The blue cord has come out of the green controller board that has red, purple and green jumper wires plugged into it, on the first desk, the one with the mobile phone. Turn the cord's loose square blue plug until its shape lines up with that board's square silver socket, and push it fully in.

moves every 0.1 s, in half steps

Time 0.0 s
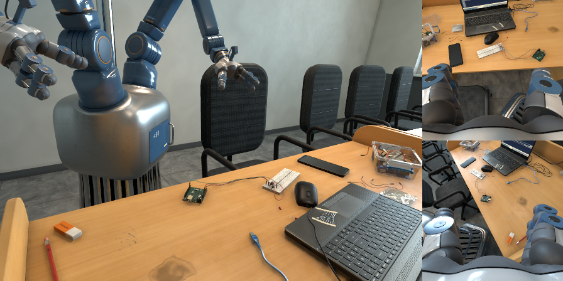C521 R431516372582556514503519402115t500428616i515570617m485570617e402431417 L525532479542559431415500448115t500572616i515429617m485429617e468437545

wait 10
Lt500501499i500499499m500499499
Lt500507496i500493496m500493496
Lt500514490i500485491m500485491
Lt500518486i500482487m500482487
Lt500515487i500484488m500484488
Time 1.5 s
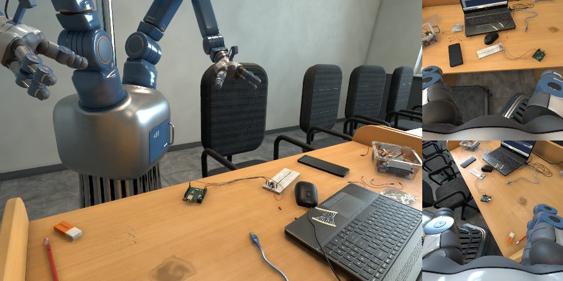C521 R431516372582556514503519402115t500428616i515570617m485570617e402431417 L525532479542559431415500448115t500585607i515416609m485416609e468437545

hold
hold
hold
R503502501 L499500498
R516514506504504505500t500505500i500494500m500494500 L494504492499496507500
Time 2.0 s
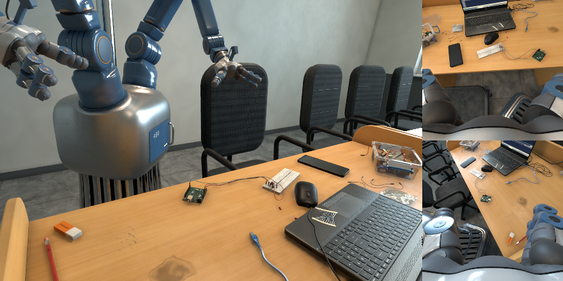C521 R432517372582556513502520402115t500428616i515570617m485570617e402431417 L524533479542559431415499447115t500592600i515409603m485409603e468437545

R534530513511510510500t500511500i500488500m500488500 L489510485496490515500
R552546518516514517500t500511500 L485516476492486521500
R564556524518518520500t500510499i500490499m500490499 L481520469490482527500
R566558525519520522500t500510499i500490499m500490499 L480520465491480528500
R564558524519520522500t500511500i500489500m500489500 L480520467491480528500
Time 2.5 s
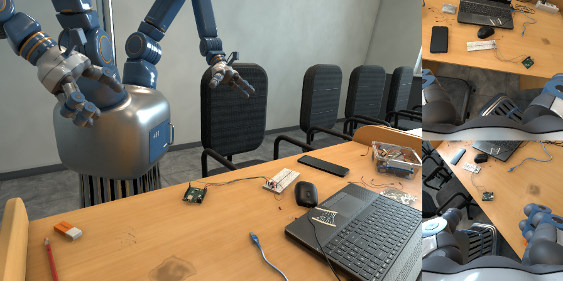C521 R448531378573568512483535408089t500443616i515555617m485555617e403431417 L520538471538564433427476436115t500592600i515409603m485409603e471438540

R562558524519522522500t500511499i500488498m500488498 L479520468491480528500
R561556523519522522500t500507499i500497500m500497500 L479520468491480528500
R557552522516522521500t500516499i500487500m500487500 L479520468491480528500
R554552521514524520500t500503500i500496499m500496499 L480520467493480528500
R553550520514526520500t500508499i500492499m500492499 L480520470494480529500
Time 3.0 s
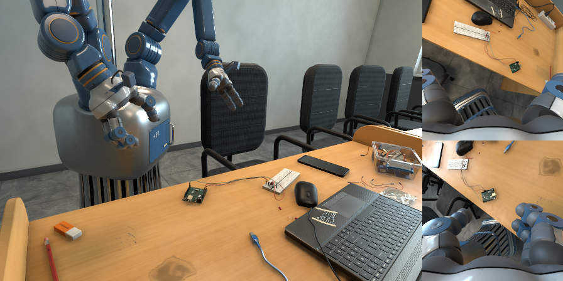C521 R464547384560579509456543421063t500457616i515543617m485543617e406435408 L514543462533568435451454426115t500592600i515409603m485409603e476440533

R551550520514526522500t500516496i500487497m500487497 L480520470493480528500
R549548519514524520500t500501500i500500499m500500499 L480520472493478528500
R545546517513526518500t500506498i500495499m500495499 L478518471493478528500
R543544518511526519500t500490500i500507500m500507500 L479516472495478527500
R541542518512526521500 L479518472495478527500
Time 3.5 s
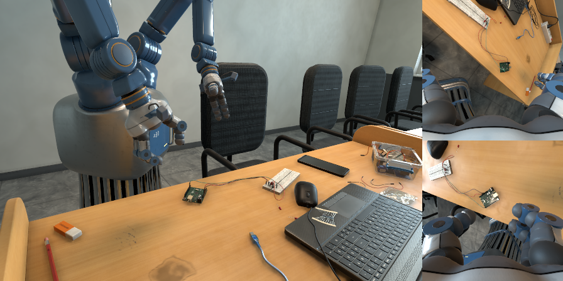C521 R477560390546589508430541441055t500461614i515539615m485539615e416443396 L508549454528573437482440422115t500592600i515409603m485409603e479443527

R539540517512528521500 L480518472495478527500e509510472
R536536516509530520500 L481518473495478528500e507510472
R533530515507530519500 L479516474495478528500
R532526516507528519500 L478514477495478527500
R529524515507528519500 L478514477496476526500
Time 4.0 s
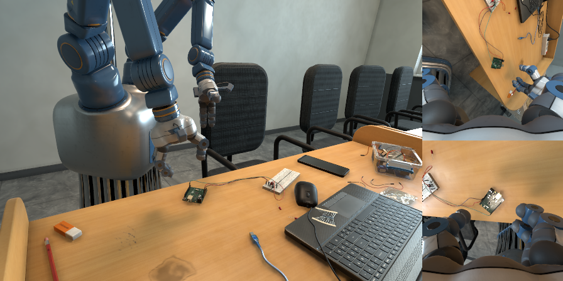C521 R487570394530595505410530467065t500455614i515543615m485543615e441446402 L502554447521576439516436425115t500592600i515409603m485409603e482446520

R526524514507530519500 L480516476498476525500
R521524512504530518500 L479514474498476525500
R518522510502530519500 L480512476496476526500e515516489
R513522509502530519500 L479512479496476526500e519518493
R509524509500530520500 L480510481496476526500e514514492
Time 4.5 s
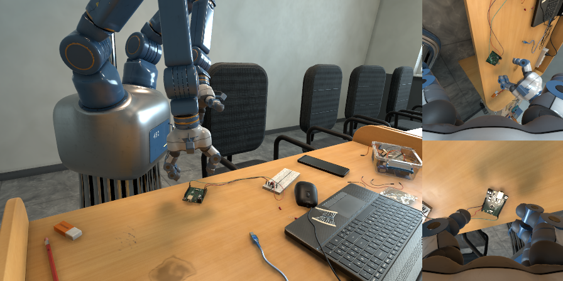C521 R492576397513599502401513495065t500455614i515543615m485543615e465452421 L497558440516580442549442434115t500592600i515409603m485409603e485449515

R503526505499532518500 L479508479498476525500e508512488
R500524504499530516500 L481504478500476524500e502508486
R497516503499522512500 L480502481501474526500e500504487
R496510502499514507500 L478502481501474526500
R498506501500508504500 L480502481500474524500
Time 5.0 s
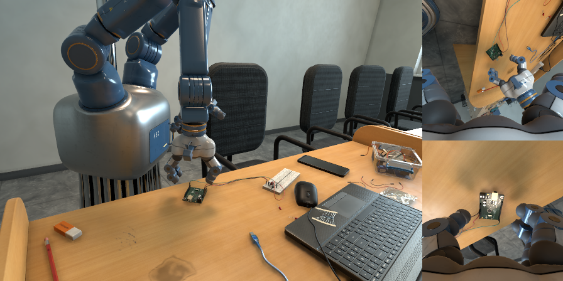C521 R492581397501600500401501517065t500455614i515543615m485543615e476460434 L491559435510583445576458450115t500592600i515409603m485409603e485451511

R498504501500504504500 L481504482500474524500e503508488
L482506484500474524500e507510490
R500500500500500500500 L483508486500474524500e504510485
L480512485502474523500e503510483
L481514487502474523500e506514484
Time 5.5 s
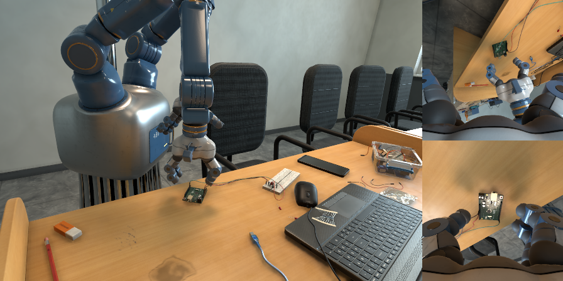C521 R492582397500600500402500518065t500455614i515543615m485543615e477462435 L487561431504585447592477470115t500592600i515409603m485409603e486454507

L483514488502474523500e509516487
L482516490503474525500e509516487
L482516490505474524500
L483516492504474522500
L481516493504474522500
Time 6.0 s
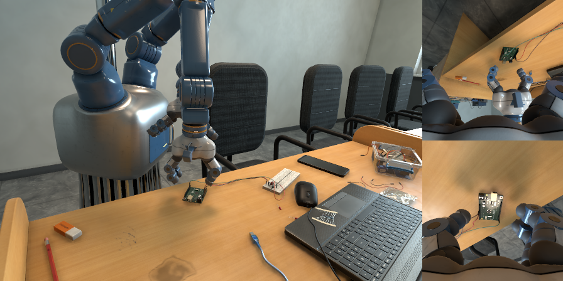C521 R492582397500600500402500518065t500455614i515543615m485543615e477461435 L481566428497587451600502497115t500592600i515409603m485409603e487457502

L485516496504474522500
L489512496503480516500e505510491
L492506497502488510500e508510498
L496502500503494505500
L498502501501498502500e509508505
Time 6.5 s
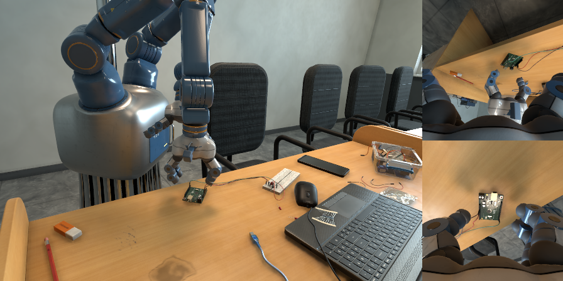C521 R492582397500600500402500518065t500455614i515543615m485543615e477461435 L479568427493588452598513511115t500592600i515409603m485409603e487459499

hold
hold
L498500501500500500500
hold
hold
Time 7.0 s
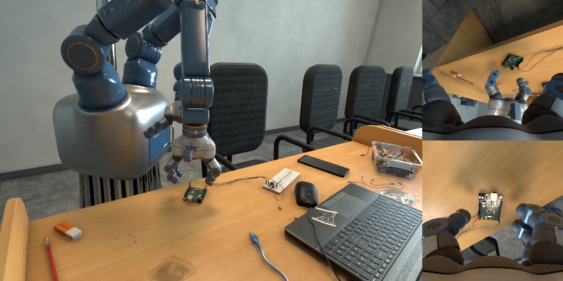C521 R492582397500600500402500518065t500455614i515543615m485543615e477461435 L479569427493588452598514511115t500592600i515409603m485409603e489460500

R502516499500502500500
R504532498
R504536500500504500500
R502534499
R503528501 L500498500
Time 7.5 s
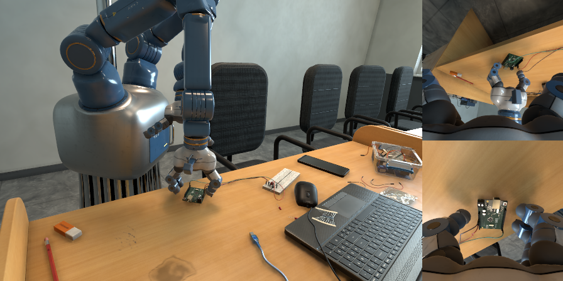C521 R493590397500600500402500520065t500455614i515543615m485543615e480467432 L479569427493588452598514511115t500592600i515409603m485409603e489460500

R502524499500502500500
R500520500
R500514500
R500506500
R498502501
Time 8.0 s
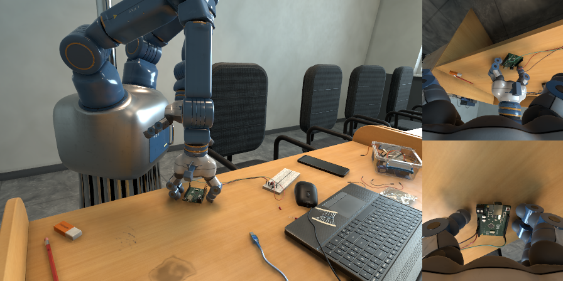C521 R493594397500600500402500521065t500455614i515543615m485543615e482471430 L479569427493588452598514511115t500592600i515409603m485409603e489460500

Rt500505497i500495497m500495497
hold
R500502500500500500500t500505497i500495497m500495497
Rt500505497i500496497m500496497
Rt500505497i500496497m500496497
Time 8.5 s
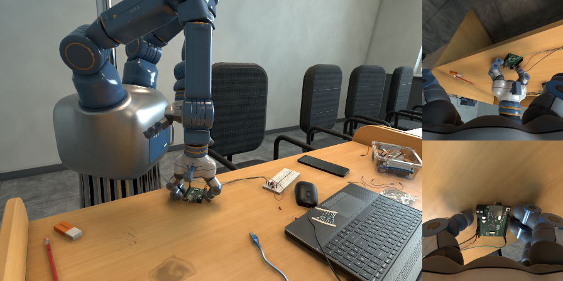C521 R493595397500600500402500521054t500461610i515538612m485538612e482471429 L479569427493588452598514511115t500592600i515409603m485409603e489460500

R498498501i500496497m500496497
Rt500504498i500495498m500495498
Rt500504499i500495499m500495499
Rt500504500i500495500m500495500
Rt500505500i500495500m500495500
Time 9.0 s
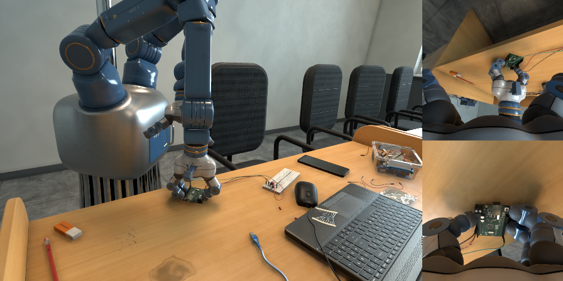C521 R493594397500600500402500521043t500466608i515532609m485532609e482471429 L479569427493588452598514511115t500592600i515409603m485409603e489460500

Ri500495500m500495500
Rt500500499i500495500m500500499
Ri500495500m500500499
Rt500502499i500499499m500498499
Rt500505498i500499498m500496499
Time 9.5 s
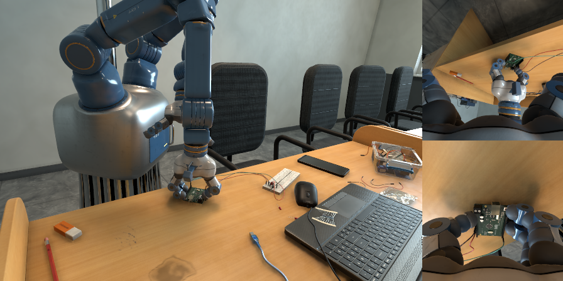C521 R493594397500600500402500521040t500467608i515528610m485531609e482470429 L479569427493588452598514511115t500592600i515409603m485409603e489460500

Rt500506498i500499498
R503498497500496500500
R510496493500488500500i500497499
R520496486500480500500t500502500i500499500
R527498483500472500500i500499500
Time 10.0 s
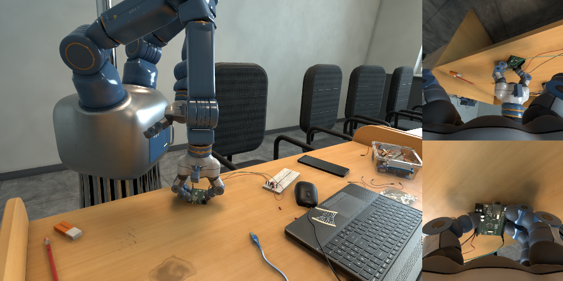C521 R497594395500600500400500509035t500470607i515527608m484530609e482471429 L479569427493588452598514511115t500592600i515409603m485409603e489460500

R531498481500466500500t500503500i500499500m500496499
R534498482500466500500t500503499i500498500
R530500484500470500500t500504498m500495498
R523504487500476500500
R514504492500486500500t500504498
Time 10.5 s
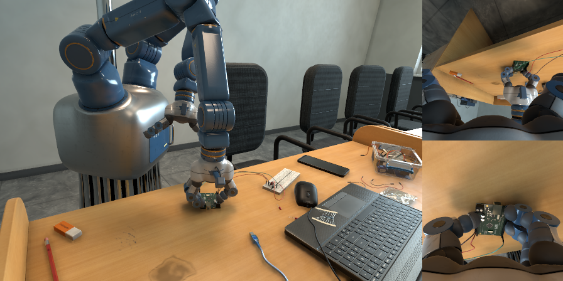C521 R504594391500600500402500482034t500471607i515525608m484531610e484475428 L479569427493588452598514511115t500592600i515409603m485409603e489460500

R505504497i500499500m501494498
Rt500502500m501497499
Rt500500501i500501500m500499500
Rt500499500m500501500
Rt500498500i500503500m500502500
Rt500496500i500503500m500503500
Rt500495500i500504500m500504500
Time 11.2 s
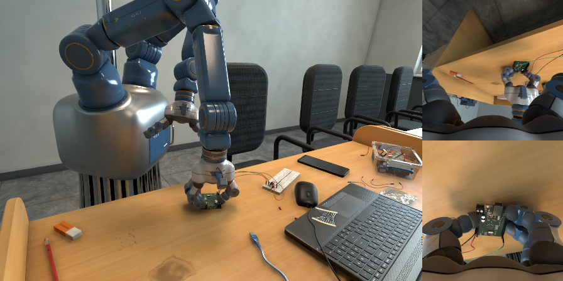C521 R505594390500600500402500481038t500469607i515527608m484533610e484476428 L479569427493588452598514511115t500592600i515409603m485409603e489460500

Rt500489504i500511504m501510504
Rt500483507i500515506m501511506
Rt500487506i500512505m501509505
Rt500493504i500514506
Ri500515505
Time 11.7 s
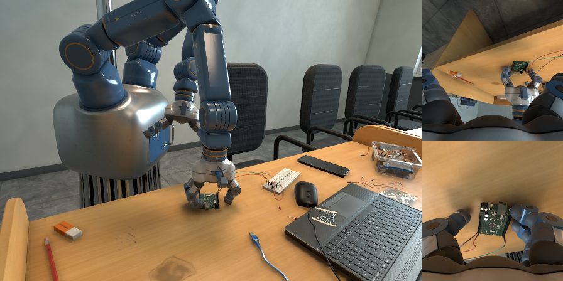C521 R505594391500600500402500481062t500455613i515535612m484543615e484475429 L479569427493588452598514511115t500592600i515409603m485409603e489460500

Ri500517505
R496506500502500499500i500518504
Ri501518504
Ri501517503
Ri501502500
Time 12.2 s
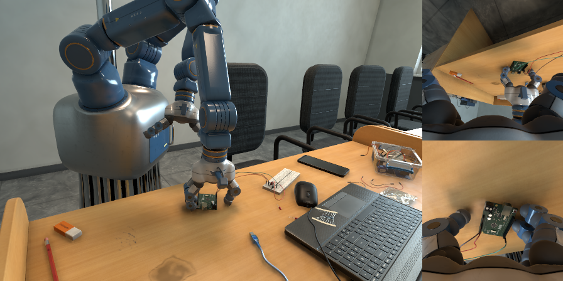C521 R505594391499600500402499481069t500455614i515551617m485544615e484475429 L479569427493588452598514511115t500592600i515409603m485409603e489460500

Ri501497499
Ri500494499
R500496500i500494499
R500484500i500494500
R500468500
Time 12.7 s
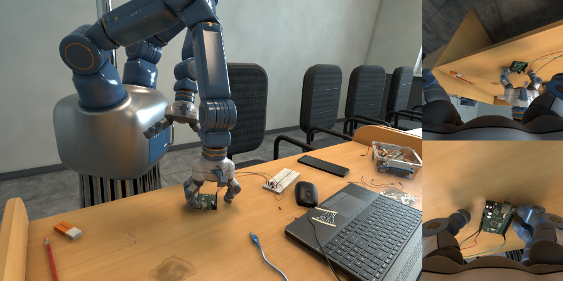C521 R505592390500600500402500481067t500455614i515545616m485544615e483474428 L479569427493588452598514511115t500592600i515409603m485409603e489460500

R500454500i500498500
R506452493499500498500t500505497i500495497m500495497 L499500494500498500500
R515458480500500496500t500502500i500498500m500498500 L501504482500496500500e513520499
R529470462502498495500t500502499i500498499m500498499 L503506468500494500500e516528492
R542484443502498490500t500505496i500495496m500494496 L506508455500490500500
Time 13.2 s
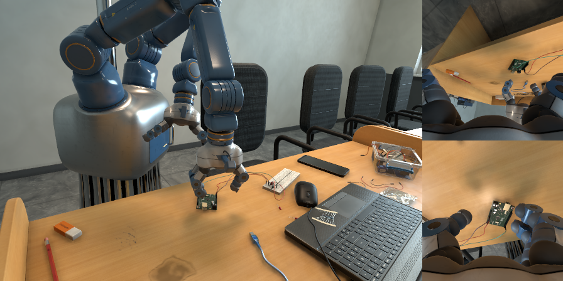C521 R510581384504600501402504480061t500458613i515541615m485541614e480469429 L480570422495588452598514515115t500592600i515409603m485409603e491464499

R548494436503498488500t500511495i500489495m500488495 L506508451500490500500
R546500437502498490500t500511495i500489495 L504510452500490500500
R545504440502500490500t500511497i500489497m500489497 L503510454500490500500
R546508442501500493500i500491499m500494499 L504512456500490500500
R541510446501500493500t500506500i500494500m500494500 L503514454498490501500
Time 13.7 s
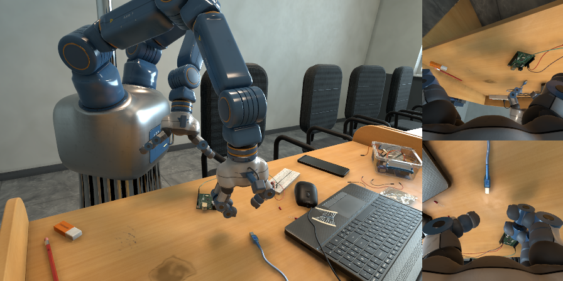C521 R523582367512599503403512479034t500471608i515528610m485528609e481479416 L481573408499588452596514525115t500592600i515409603m485409603e490470490

R534510454501500493500t500505500i500495500m500495500 L504516456499490498500
R524506467t500505500i500496500m500495500 L505518458499492498500
R517504479t500502499i500498499m500499499 L505520458500492500500
R510502489499500498500t500502500i500498500m500498500 L505520458500492500500
Rt500501499i500499499 L503520459500492500500
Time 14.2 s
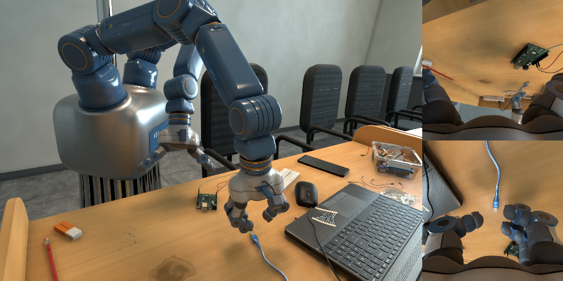C521 R528584360515599503403515479026t500475608i515524609m485524609e481487410 L482579396504588452594514532115t500592600i515409603m485409603e487479481

Rt500503499i500497499m500497499 L503516468500494500500
Rt500501500i500499500m500499500 L502510479497496499500
L501504488
Rt500499501 L501502493500498500500
L500502496
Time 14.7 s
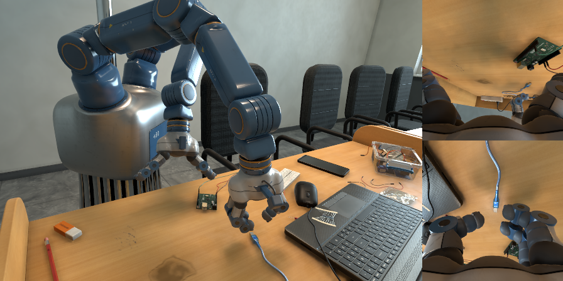C521 R528584360515599503403515479024t500476608i515523609m485523609e481487410 L483581392505588452592514536115t500592600i515409603m485409603e486483477

hold
hold
hold
R499516494
R501534488
R502538486500502500500
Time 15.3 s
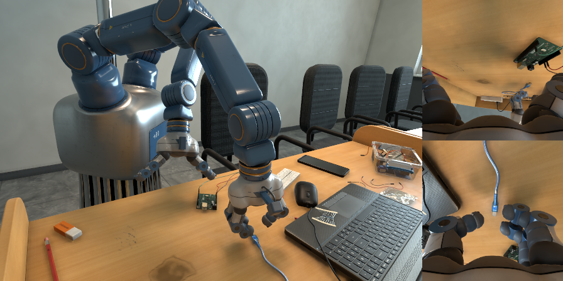C521 R528587359515599503403515479024t500476608i515523609m485523609e482491409 L483581392505588452592514536115t500592600i515409603m485409603e486483476

R503534488
R501530493
R500524496
R499520498
R500516500
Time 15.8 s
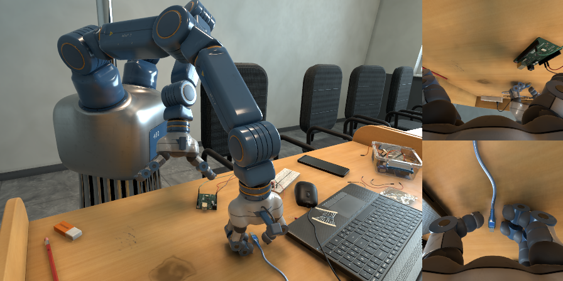C521 R528595357515599503403515480024t500476608i515522609m484523609e482498406 L483581392505588452592514536115t500592600i515409603m485409603e486483476

R501510502
Rt500503500i500498500m500498500
R501510502t500505500i500496500m500496500
Rt500505500
Rt500505500i500496501m501496501
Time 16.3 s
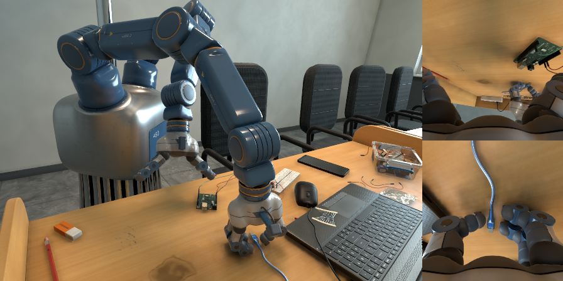C521 R528595357514599503403514480019t500479608i515521609m484521609e482498406 L483581392505587452592514536115t500592600i515409603m485409603e486483476

Rt500505500i500495500m500496500 L502500499
Rt500505500i500495500m500496500
Rt500505500i500495500m500495500
Rt500505500i500495500m500495500
Rt500505500i500494502m500495500
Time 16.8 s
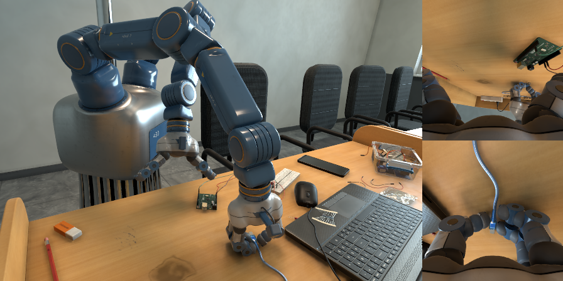C521 R528595357514599503403514480007t500486608i515515610m484516609e482498406 L483581392505587452592514536115t500592600i515409603m485409603e486484476

Rt500500499i500494503m500498501
Rt500501499i500498500m500499500
Rt500504497i500498497m500497498
Rt500506497i500499497m500496498
Rt500507496i500498496m500496497
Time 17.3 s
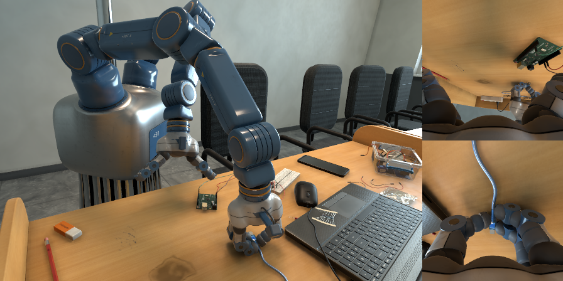C521 R528595357514599503403515480004t500487608i515511610m484515610e482498406 L483581392505587452592514536115t500592600i515409603m485409603e486484476

hold
R502502504t500505497i500497498
R501494502
R499482503 L499500503500504500500
R493472503t500503498i500498499m501496498 L496498506500508500500
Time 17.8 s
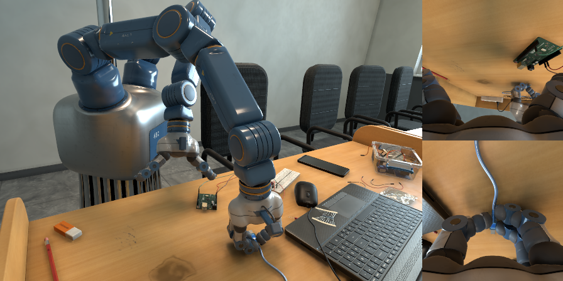C521 R528594357515599503403515480003t500489608i515512609m484516610e482497407 L483581392505588452593514534115t500592600i515409603m485409603e486484477

R474478510503506503500 L494498507500510500500
R453488517506512508500 L494500507500512500500
R438494522507516510500 L495502509500514500500
R428498526508516512500 L496500511500514500500
R423500529507516515500 L495498509500514500500
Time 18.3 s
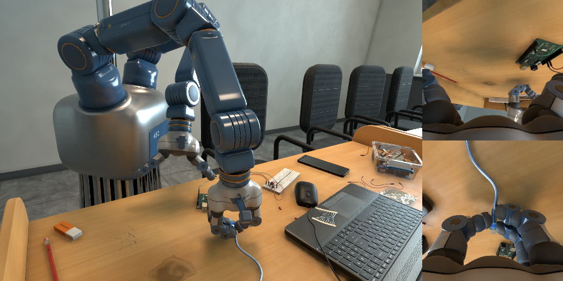C521 R515591362508599507401509492003t500489608i515512609m484516610e480486409 L482581394499588452596514523115t500592600i515409603m485409603e490485480

R427502527507516515500 L495500509500512500500
R442504522507514510500i500498498 L496500506500510500500
R460504523506510508500 L497500503500506500500
R476508524
R487512524501502502500 L499500503500502500500
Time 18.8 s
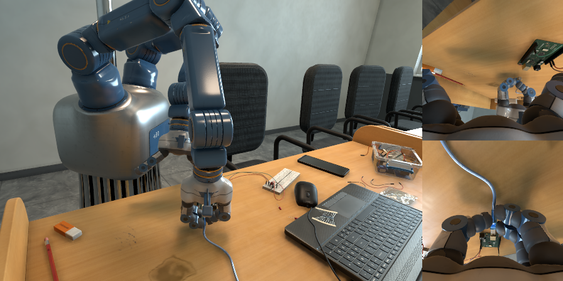C521 R501592369501599511400500503002t500489608i515511609m484516610e480481411 L481581396495588452598514516115t500592600i515409603m485409603e493487483

R494510520
R499508516
R501506511
R501504506
hold
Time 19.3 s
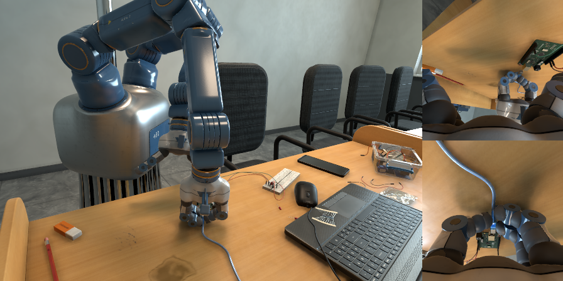C521 R500594373500599511400500503002t500489608i515511608m484516610e480481412 L481582396495588452598514515115t500592600i515409603m485409603e493487483

hold
hold
R501498502494504501500
R503496501490508502500
R501498502492506502500
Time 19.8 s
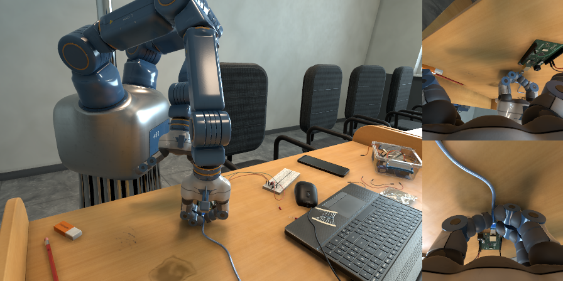C521 R501594373500600507400499506002t500489608i515511608m484516610e481481415 L481582396495588452598514515115t500592600i515409603m485409603e493487483

hold
hold
hold
R500498500
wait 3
R499500503 L493500494500510500500
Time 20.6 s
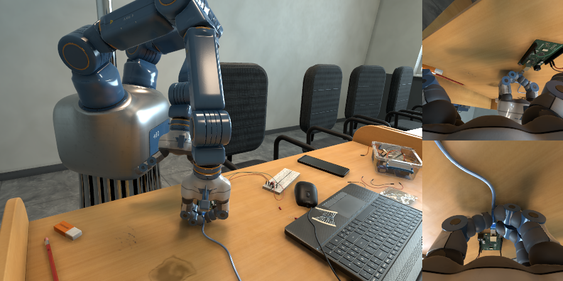C521 R501594373500600506400499507002t500489608i515511608m484516610e481480415 L481582396495588452598514515115t500592600i515409603m485409603e493487483

R500500504499500503500 L488504488500520500500
L485512487500524500500
R499502503 L488520488500524500500
R499502503 L493530494500522500500
R499500503 L496536502498518501500
